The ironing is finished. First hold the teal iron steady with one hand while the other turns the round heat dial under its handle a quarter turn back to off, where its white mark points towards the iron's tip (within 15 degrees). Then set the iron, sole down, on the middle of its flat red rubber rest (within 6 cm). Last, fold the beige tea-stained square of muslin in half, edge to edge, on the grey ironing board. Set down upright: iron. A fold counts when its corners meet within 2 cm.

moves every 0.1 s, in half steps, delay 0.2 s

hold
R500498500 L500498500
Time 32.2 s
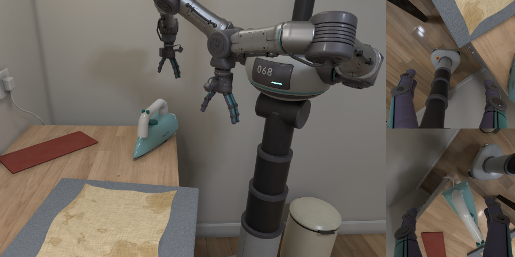C526 R479582544500600500576500435083t500450596i508549597m492549597e484511496 L519575429500600500424500565083t500550596i508451597m492451597e565523399

hold
Re504508496 Le502506502
Re505514493 Le504510502
Re505516491 Le504512502
Re507518491 Le504514502
Re509522489 Le504518504
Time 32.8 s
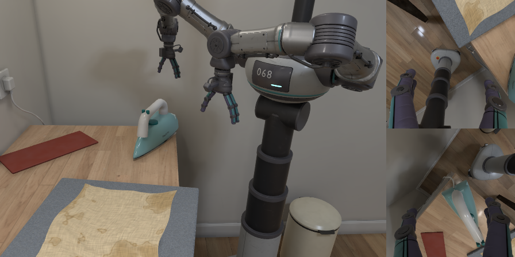C526 R479582544500600500576500435083t500450596i508549597m492549597e484513495 L518575429500600500424500565083t500550596i508451597m492451597e565525400

Re509526489 Le507520505
Re509528489 Le507520505
Re509528491 Le505522506
Re509528491 Le505522508
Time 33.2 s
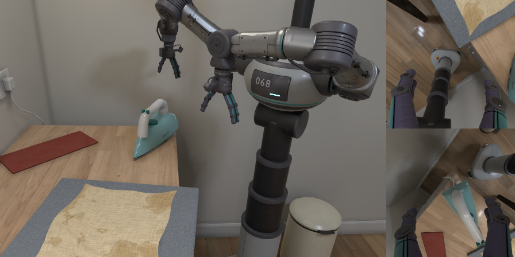C526 R479582544500600500576500435083t500450596i508549597m492549597e486519493 L519575429500600500424500565083t500550596i508451597m492451597e566529401

R500498500e509530493 Le505524508
Re509530493 Le505524508
Re510530495 Le505524510
Re510530497 Le503524510
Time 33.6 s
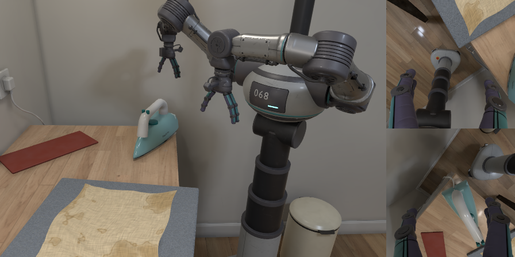C526 R479582544500600500576500435083t500450596i508549597m492549597e488526491 L519575429500600500424500565083t500550596i508451597m492451597e567534402

Re510530497 Le503526510
Re510530497 Le503526512
Re510532499 Le501526512
Re508526499 Le501522510
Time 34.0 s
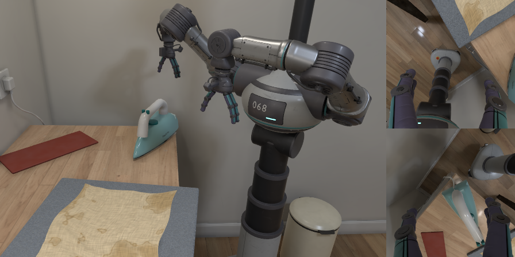C526 R479582544500600500576500435083t500450596i508549597m492549597e491532490 L519575429500600500424500565083t500550596i508451597m492451597e568540405

R500500500e506520501 Le501518508
Re504516502 Le501514508
R500502500
Re502508502 L500502500e500508504
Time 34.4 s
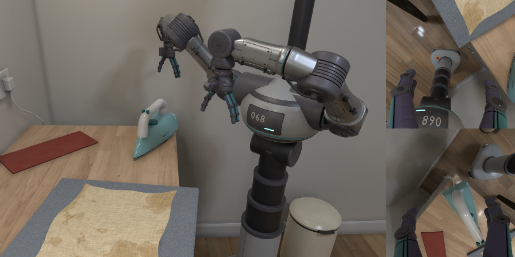C526 R479582544500600500576500435083t500450596i508549597m492549597e492537490 L519575429500600500424500565083t500550596i508451597m492451597e568544407

hold
hold
hold
hold
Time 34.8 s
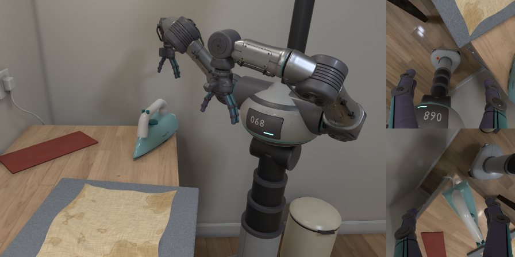C526 R479582544500600500576500435083t500450596i508549597m492549597e493538490 L518575429500600500424500565083t500550596i508451597m492451597e568545407

R496506480500494500500t500502500i500498500m500498500
R490510459500486500500t500506500i500494500m500494500
R482514439500480500500t500509500i500491500m500491500 L502500500
R477518428500478500500t500510500i500490500m500490500
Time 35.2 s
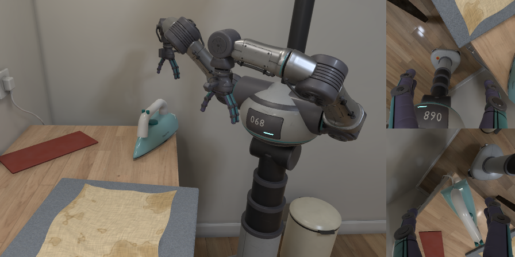C526 R478583539500600500579500439082t500453596i508546597m492546597e493539486 L518575429500600500424500565083t500550596i508451597m492451597e568545407

R476520420500476500500t500510500i500490500m500490500
R476520418500474500500t500508500i500496500m500496500
R476520418500474500500i500496500m500496500
R476520422500476500500t500501501
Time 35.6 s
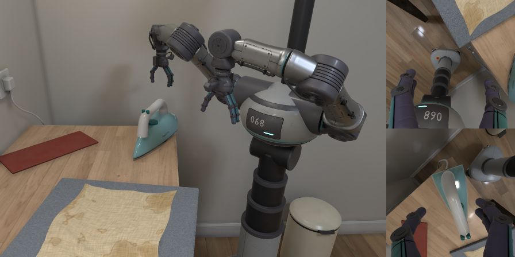C526 R472587522500600500589500455059t500464596i508535597m492535597e497542473 L519575429500600500424500565083t500550596i508451597m492451597e568545407

R480516436498480500500t500513500i500485499m500485499
R485512453498484500500t500497500i500499500m500499500
R494506475t500499499i500501500m500501500
hold
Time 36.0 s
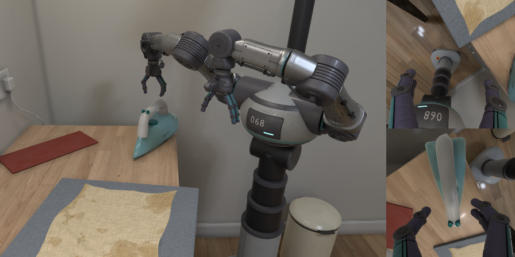C526 R468591508500600500595500470044t500471597i508527597m492527597e501545464 L519575429500600500424500565083t500550596i508451597m492451597e568545407

R500500500
hold
R500502502
R500514502
R500528500
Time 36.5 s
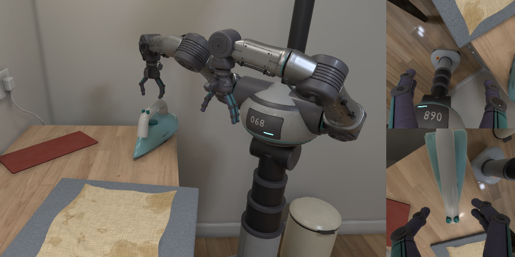C526 R468592507500600500595500470053t500467596i508532597m492532597e501546463 L519575429500600500424500565083t500550596i508451597m492451597e568545407

R500540500
R500548500
R500546500
R500538500
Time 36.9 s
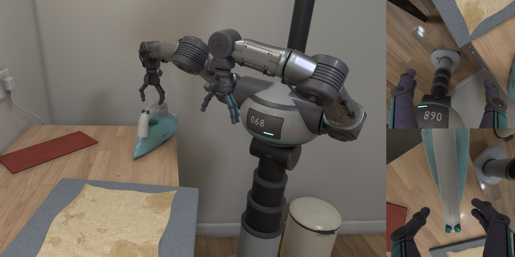C526 R467601507500600500595500470053t500467596i508532597m492532597e499548462 L519575429500600500424500565083t500550596i508451597m492451597e568545407

R500528500
R502518500
hold
hold
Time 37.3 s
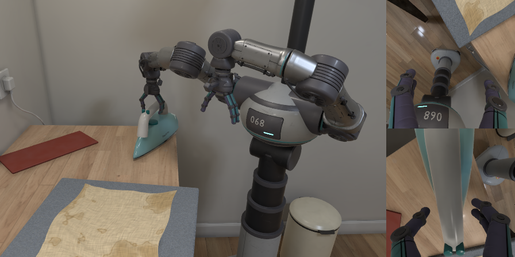C526 R467606507500600500595500470053t500467596i508532597m492532597e497551462 L519575429500600500424500565083t500550596i508451597m492451597e568545407

R500500500
hold
Rt500502500i500499500m500499500 Lt500498500i500502500m500502500
Rt500505500i500496500m500496500 L502502500504494500500t500495500i500505500m500505500
L502506498510486499500t500492500i500508500m500508500
Ri500496500m500496500 L504510496516480498500t500490500i500510500m500510500
Ri500496500m500496500 L506512495518476500500t500489500i500511500m500511500
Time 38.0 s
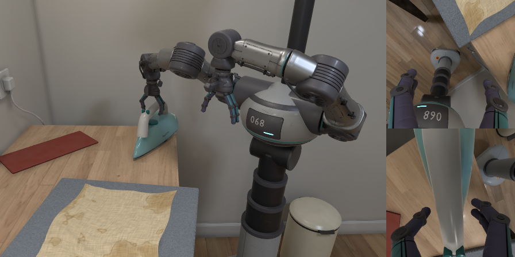C526 R467607507500600500595500470049t500470596i508530597m492530597e497551462 L519576429500600502422499562081t500546596i508454597m492454597e568546406

Rt500502500i500495500m500495500 L506512495520474500500t500492500i500504500m500504500
Rt500503500i500495500m500495500 L505514493520472498500t500494500i500504500m500504500
Rt500504500i500495500m500495500 L505514493520472498500t500499501i500503500m500503500
Rt500505500i500495500m500495500 L506514495522472500500t500488500i500515499m500515499
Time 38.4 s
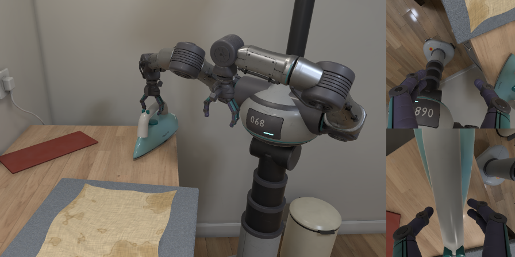C526 R467607507500600500595500470041t500473596i508525597m492525597e497551462 L520579428499599516412492546060t500535596i508464597m492464597e571548401

Rt500505500i500494500m500494500 L506514495522472500500t500503500i500501500m500501500
Rt500505500i500494500m500494500 L506514495520472498500t500502499i500499500m500499500
Rt500505500i500494500m500494500 L506514495520472498500t500504499
Rt500506500i500494500m500494500 L508514495520472500500
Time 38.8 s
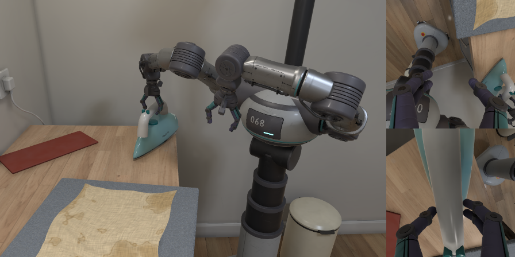C526 R467607507500600500595500470028t500479596i508518597m492518597e497551462 L521582427494594533403487521052t500533597i508470597m492470597e575552396

Rt500506499i500499499m500499499 L508514495520474500500
Rt500515494i500487495m500487495 L506514495520474498500
Rt500528484i500476489m500476489 L506514495522472498500
Rt500535472i500469481m500468481 L508514495522472498500
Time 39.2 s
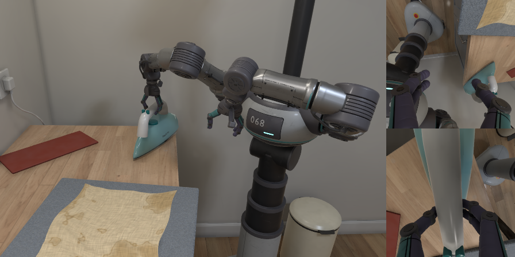C526 R467607507500600500595500470024t500481597i508517597m492517597e497551462 L522585427487589544401485501054t500533596i508468597m492468597e580555391

Rt500534474m500469482 L508514495520472500500
Rt500534474i500470482 L506514495520472500500
L508514495520474498500
Rm500470482 L508512497518476498500
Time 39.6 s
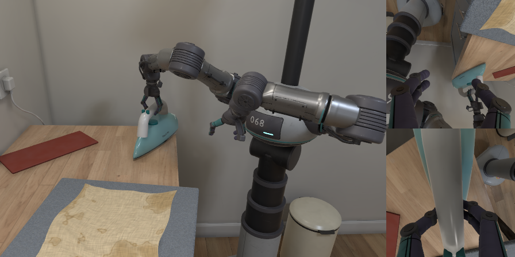C526 R467607507501600500595499470019t500484595i508514596m492515597e497551462 L523588426476580555404489475054t500533596i508468597m492468597e587559386

L506510497516478500500
L506508497512484501500
L504504498506492499500
hold
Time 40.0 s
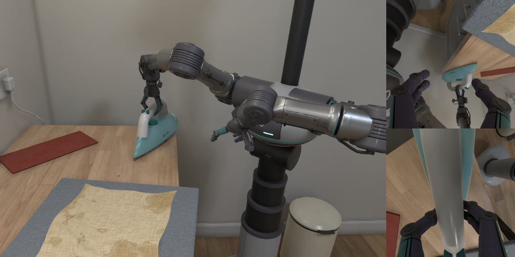C526 R467608507501600500595499470018t500484595i508514596m492514597e497551462 L524591425468574559409493459054t500533596i508468597m492468597e592562384

hold
R502482498
R503472494
R506466483500504502500
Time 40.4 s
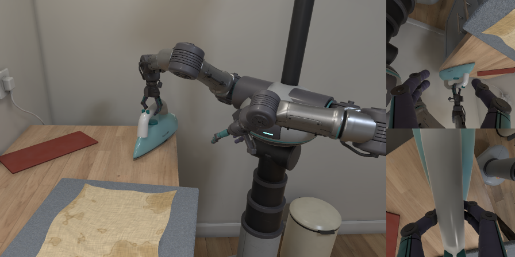C526 R467607507501600500595499470018t500485595i508514596m492514597e497551462 L524591425467573560410494457054t500533596i508468597m492468597e592562384

R509456473500510502500 L500500502
R514462458500518500500t500521485i500477486m500476485 L493504509504496500500
R515476450500522500500t500517489i500484492m500483491 L483508516506492499500
R515484446500526500500 L472510525508488501500
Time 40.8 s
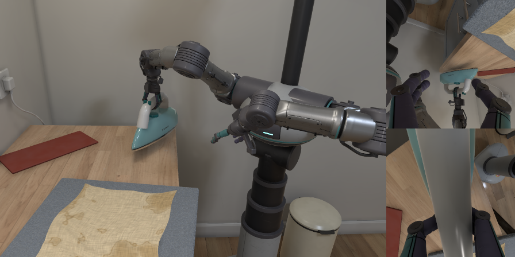C526 R469601502500600500594500465000t500499588i508501590m492501591e503550458 L524591425467573560410494457054t500533596i508468597m492468597e591562384

R515488446500526500500t500520486i500484491m500482490 L467510529510486501500
R512492461500520500500t500520485i500483490m500481488 L474510525508490499500
R510494477500512500500t500521484i500483489m500480487 L485506513504494500500
R506494483498508498500t500521483i500482488 L491504511504496500500
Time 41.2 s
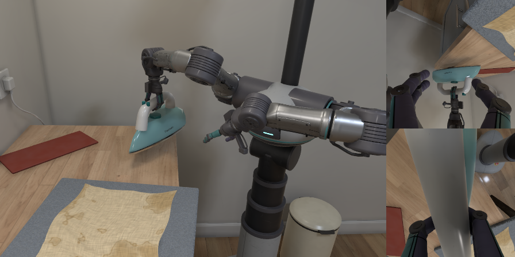C526 R472599491500600500586501449000t500499590i508499592m492500592e511553451 L517593431462569561414497449054t500533596i508468597m492468597e586563385

R505492485498508498500t500522481 L491502511504496500500
R507494491500512496500i500484489e512488501 L491504509502496500500
R512498495501516494500t500522480i500485491m500481487e524424542 L491504509502496502500
R508494481500510500500t500520482i500488493e546378582 L489504511504496500500
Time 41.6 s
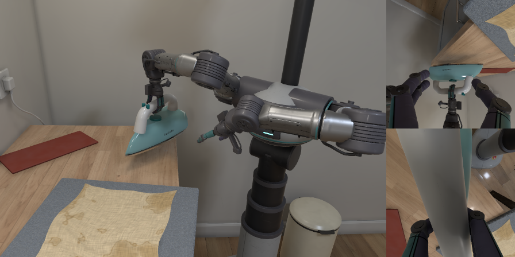C526 R473600487501600500582499442000t500500591i508495591m492498592e514553450 L514594433460567562416499446054t500533596i508468597m492468597e583563386

R508490455499508506500t500518484e550414563 L480506522506492499500
R512492441499518506500i500489493m500485490e542470520 L467512529510486499500
R516500436500526502500t500517486i500488492m500484490e534492501 L461514532512484501500
R518504438500528500500t500517488i500485490m500481487e529490505 L461514534512484501500
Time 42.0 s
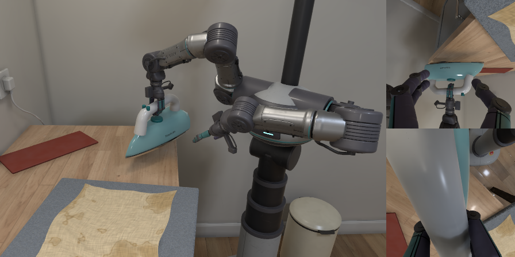C526 R475601481501600500576499435000t500506588i508492590m492494590e523536461 L510596437457565562419501442054t500533596i508468597m492468597e579563388

R517504448500526500500t500518487i500484488m500479484e519490510 L461514536510484499500
R514504458500522500500t500519485i500483488m500478484e511492509 L461514536510484499500
R509508473498514500500t500520482i500483487e503496506 L461514536512486501500
R507508485498508500500e496498504 L463512534512486501500
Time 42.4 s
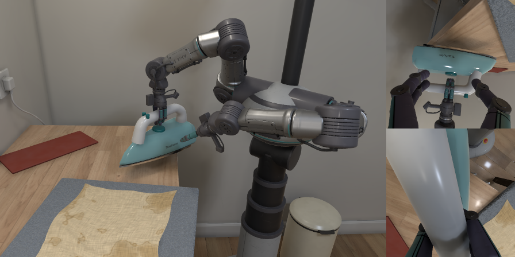C526 R478604468501600500561500421000t500506590i508491592m492494592e527535462 L500600446448559562428508432054t500533596i508468597m492468597e570563393

R504506496t500521482m500478482e494498505 L469510529508488499500
R502504500e493496507 L476508522506490499500
Re495496507 L487504511
R502494500t500521480m500478481 L498500502502498500500
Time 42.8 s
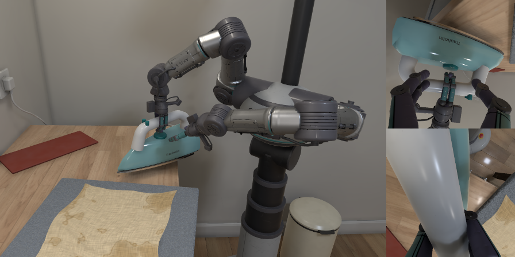C526 R479607466501600500558499419000t500506591i508491592m492494593e526534463 L492602452443555561434513426054t500533596i508468597m492468597e563564399

hold
hold
Rt500520483
hold
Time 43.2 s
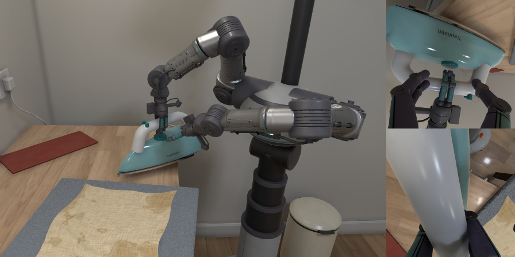C526 R479607465501600500558499419000t500506590i508491592m492493592e525534463 L492602452442554561435514426054t500533596i508468597m492468597e563564399

hold
R502490502 L502498502
Rt500521481
hold
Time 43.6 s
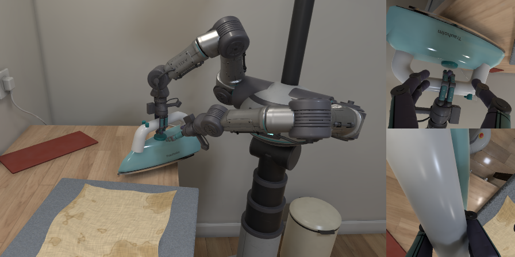C526 R479607466501600500558499419000t500506591i508491592m492493592e526534463 L492602452442554561435514426054t500533596i508468597m492468597e563564399

hold
R502498500e498500504
R502506500e493498507
R502512500e487498507
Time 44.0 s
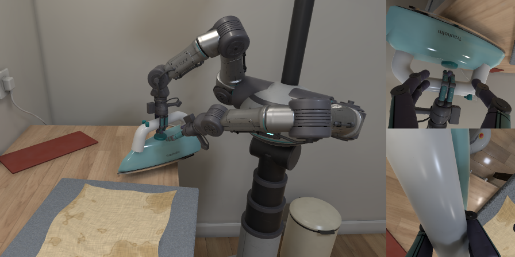C526 R479607466501600500558499419000t500506590i508491592m492493592e525534463 L492602452442555561435514426054t500533596i508468597m492468597e563564399

R502514500e486498505
R502512500e488502503 L502500500
R502508502e492502501
R502504502e494502501
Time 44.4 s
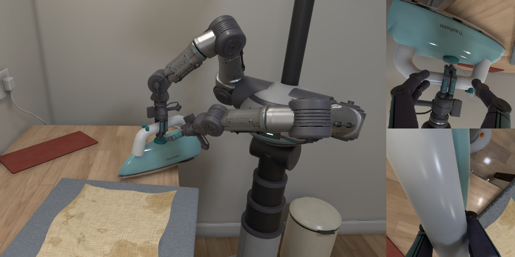C526 R479612466501600500558499419000t500506591i508491592m492493592e522534464 L492602452442555561435514426054t500533596i508468597m492468597e563564399

R502500500e496502500
Rt500520482i500484487m500478480e500502500
hold
hold
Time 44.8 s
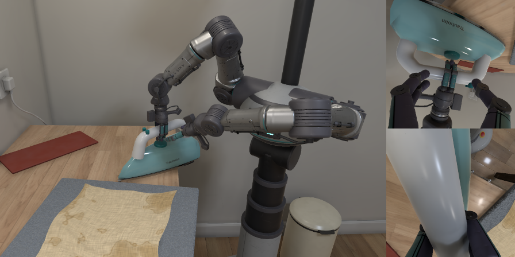C526 R479613466501600499558499419000t500507590i508491592m492493592e521534464 L492602452442555561435514426054t500533596i508468597m492468597e563564399

R502502500502500502500t500512491i500491494m500488492
Rt500499500i500499500m500500501
Ri500501500m500501500
hold
Rt500500499i500501499m500500499
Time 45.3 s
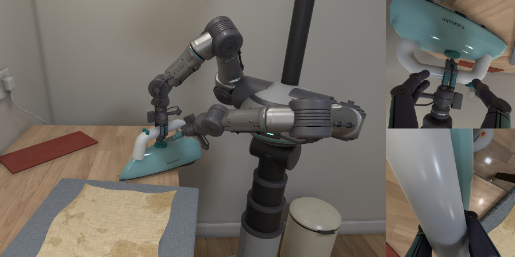C526 R479614466500600500558500419000t500504591i508492593m492494593e521534464 L492602452442555561435514426054t500533596i508468597m492468597e563564399

Rt500499500i500502500m500501500
Rt500493503i500510503m500509503
Rt500486505i500515504m500517504
Rt500480504i500518504m500524504
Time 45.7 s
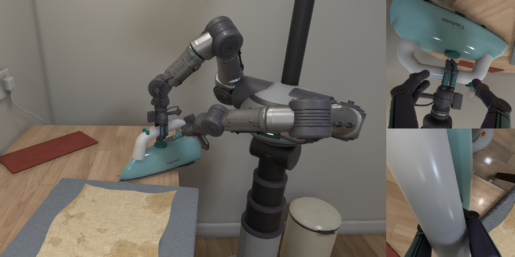C526 R479614466500600500558500419000t500503590i508494592m492496593e521534464 L492602452442555561435514426054t500533596i508468597m492468597e563564399

Rt500474503i500520504m500522504
R500500500t500478501i500519503m500517502
Rt500489501i500515501m500511500
Rt500494501i500514501m500511500
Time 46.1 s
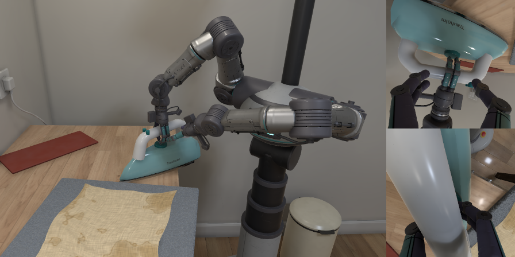C526 R479614466500600500558500419023t500480595i508513596m492518597e521534464 L492602452442554561435514426054t500533596i508468597m492468597e563564399

Rt500494501i500512500m500510500
Ri500508500m500506500
Ri500504500m500502500
hold
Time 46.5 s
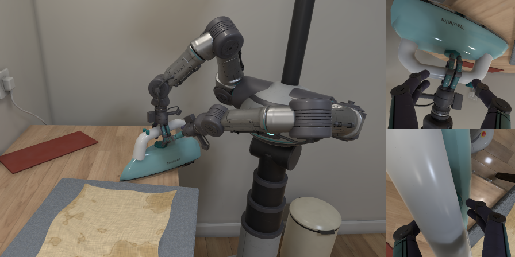C526 R479614466500600500558500419044t500473596i508527597m492529597e521534464 L492602452442554561435514426054t500533596i508468597m492468597e563564399

R500496500500498500500
R500488502500494500500
R500478502500488500500
R502470502500484500500
R500472502500484500500
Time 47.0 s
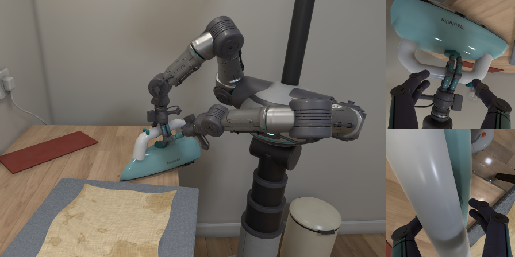C526 R479611466500600500562500422046t500471596i508528597m492529597e522534464 L492602452442554561435514426054t500533596i508468597m492468597e563564399

R500476502500486500500
R500484502500492500500
R500492502
hold
